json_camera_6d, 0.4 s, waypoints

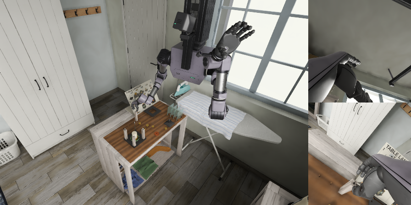R -199 76 1793, -1 80 61, -73 -42 54, 34, tips 15 23 124, 23 72 125, 5 72 125, -11 40 66, -27 37 59. L 288 -225 618, -10 38 -92, -35 85 39, 96, tips 15 12 123, 26 -105 124, 5 -106 125, -16 -106 122, -40 -102 103. Base. Camera 1322, 0 -79 -61
{"right": {"position": [-0.199, 0.076, 1.793], "rotation": [-0.684, 0.439, -0.583, -0.730, -0.417, 0.542], "gripper": 0.034, "thumb": [0.015, 0.023, 0.124], "index": [0.023, 0.072, 0.125], "middle": [0.005, 0.072, 0.125], "ring": [-0.011, 0.040, 0.066], "little": [-0.027, 0.037, 0.059]}, "left": {"position": [0.288, -0.225, 0.618], "rotation": [-0.930, -0.363, -0.049, -0.352, 0.849, 0.394], "gripper": 0.096, "thumb": [0.015, 0.012, 0.123], "index": [0.026, -0.105, 0.124], "middle": [0.005, -0.106, 0.125], "ring": [-0.016, -0.106, 0.122], "little": [-0.040, -0.102, 0.103]}, "base": [0.000, 0.000, 0.000]}

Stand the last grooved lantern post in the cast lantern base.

{"right": {"position": [-0.198, 0.132, 1.836], "rotation": [-0.694, 0.438, -0.572, -0.720, -0.428, 0.546], "gripper": 0.034, "thumb": [0.015, 0.022, 0.124], "index": [0.023, 0.072, 0.125], "middle": [0.005, 0.072, 0.125], "ring": [-0.011, 0.040, 0.066], "little": [-0.027, 0.037, 0.059]}, "left": {"position": [0.288, -0.225, 0.618], "rotation": [-0.930, -0.363, -0.049, -0.352, 0.849, 0.394], "gripper": 0.096, "thumb": [0.015, 0.012, 0.123], "index": [0.026, -0.105, 0.124], "middle": [0.005, -0.106, 0.125], "ring": [-0.016, -0.106, 0.122], "little": [-0.040, -0.102, 0.103]}, "base": [0.000, 0.000, 0.000]}
